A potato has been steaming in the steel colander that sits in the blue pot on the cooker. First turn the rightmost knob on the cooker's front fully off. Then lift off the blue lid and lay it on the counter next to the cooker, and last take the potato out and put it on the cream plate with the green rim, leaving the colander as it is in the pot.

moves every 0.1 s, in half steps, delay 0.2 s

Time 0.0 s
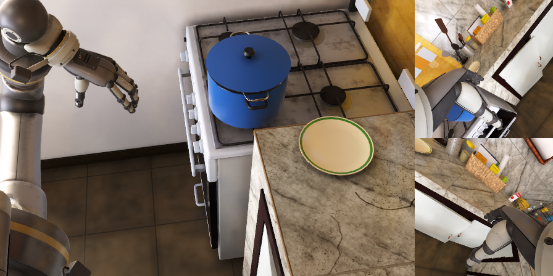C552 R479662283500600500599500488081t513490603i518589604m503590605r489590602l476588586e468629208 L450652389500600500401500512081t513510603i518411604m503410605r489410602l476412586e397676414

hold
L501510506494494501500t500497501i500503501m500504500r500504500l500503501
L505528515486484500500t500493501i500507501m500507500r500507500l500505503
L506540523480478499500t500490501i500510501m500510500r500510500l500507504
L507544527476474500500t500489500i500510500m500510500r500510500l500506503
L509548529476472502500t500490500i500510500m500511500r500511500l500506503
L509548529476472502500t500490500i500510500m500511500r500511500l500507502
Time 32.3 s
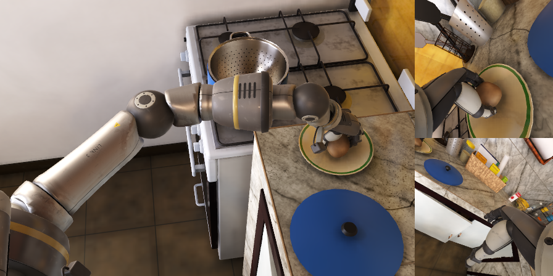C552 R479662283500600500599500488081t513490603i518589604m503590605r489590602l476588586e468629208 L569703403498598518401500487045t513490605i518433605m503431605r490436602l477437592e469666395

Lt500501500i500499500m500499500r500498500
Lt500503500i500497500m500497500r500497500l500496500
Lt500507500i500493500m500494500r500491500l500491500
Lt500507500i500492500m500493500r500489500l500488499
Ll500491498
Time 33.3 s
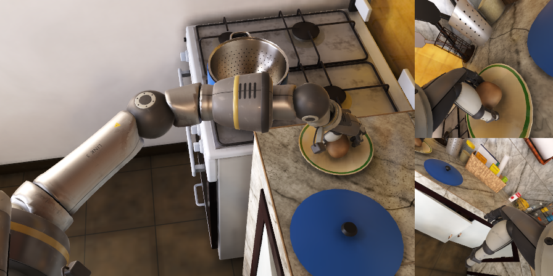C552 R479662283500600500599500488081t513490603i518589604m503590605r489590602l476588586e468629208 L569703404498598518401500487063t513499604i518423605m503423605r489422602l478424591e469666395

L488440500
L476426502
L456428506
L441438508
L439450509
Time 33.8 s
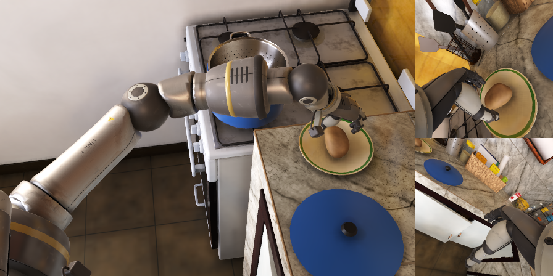C552 R479662283500600500599500488081t513490603i518589604m503590605r489590602l476588586e468629208 L565689404498598518401500487064t513499604i518423605m503423605r489422602l477422591e467662396

L446460505
L458468503
L470476503
L484486503
hold
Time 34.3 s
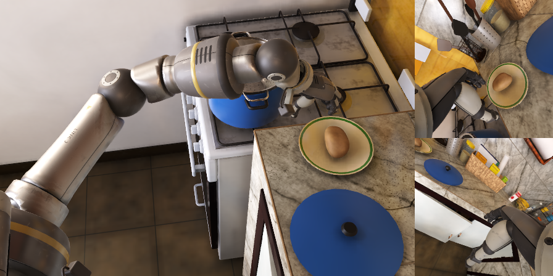C552 R479662283500600500599500488081t513490603i518589604m503590605r489590602l476588586e468629208 L550677406498598518401500487064t513499604i518423605m503423605r489422602l477422591e455659404

L500500500
hold
hold
hold
hold
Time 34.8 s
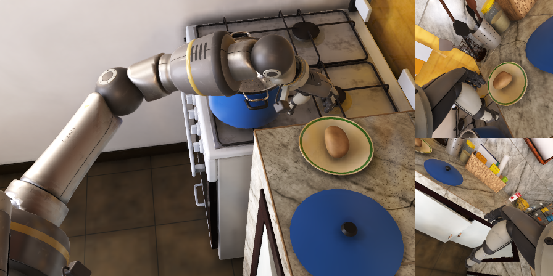C552 R479662284500600500599500488081t513490603i518589604m503590605r489590602l476588586e468629208 L549676406498598518401500487064t513499604i518423605m503423605r489422602l477422591e454659405

hold
hold
hold
hold
hold
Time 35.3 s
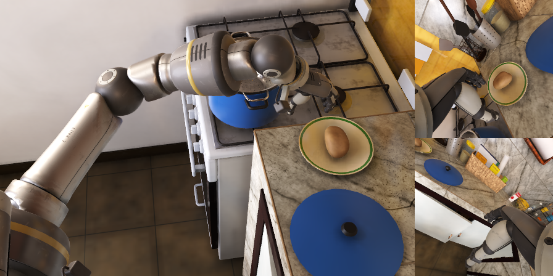C552 R479662284500600500599500488081t513490603i518589604m503590605r489590602l476588586e468629208 L549676406498598518401500487064t513499604i518423605m503423605r489422602l477422591e454659405

done
